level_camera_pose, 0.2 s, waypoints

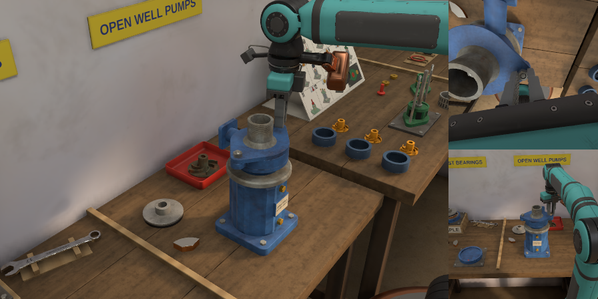R 120 481 903, 0 100 1, 30 -1 95, 16. Camera 1480, 0 53 85, 100 1 0
R530620476500600501530499595016

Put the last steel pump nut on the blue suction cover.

R530621476500600500534500594000
